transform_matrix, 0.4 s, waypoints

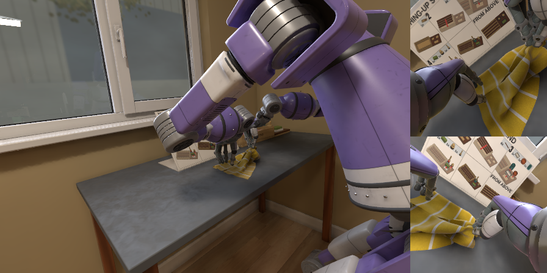R 434 -194 72, 1 0 -100, 100 -1 1, 0, tips 16 35 124, 21 46 124, 5 46 124, -13 47 121. L 433 -36 42, 2 0 -100, -99 10 -2, 30, tips 15 -24 125, 22 -68 129, 4 -70 128, -13 -69 123. Base. Camera -130 547 329, 75 -62 -21, -65 -76 -8
right matrix: 0.009 1.000 0.013 0.434 1.000 -0.009 -0.004 -0.194 -0.004 0.013 -1.000 0.072; gripper: 0.000; thumb: 0.016 0.035 0.124; index: 0.021 0.046 0.124; middle: 0.005 0.046 0.124; ring: -0.013 0.047 0.121
left matrix: -0.104 -0.994 0.016 0.433 -0.995 0.104 -0.003 -0.036 0.001 -0.016 -1.000 0.042; gripper: 0.030; thumb: 0.015 -0.024 0.125; index: 0.022 -0.068 0.129; middle: 0.004 -0.070 0.128; ring: -0.013 -0.069 0.123
base: 0.000 0.000 0.000

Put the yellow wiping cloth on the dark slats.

right thumb: 0.019 0.063 0.112; index: 0.019 0.031 0.117; middle: 0.005 0.040 0.120; ring: -0.013 0.046 0.121
left matrix: -0.070 -0.997 0.017 0.428 -0.998 0.070 -0.003 -0.034 0.002 -0.018 -1.000 0.039; gripper: 0.056; thumb: 0.015 -0.012 0.125; index: 0.021 -0.082 0.125; middle: 0.004 -0.082 0.126; ring: -0.013 -0.083 0.121
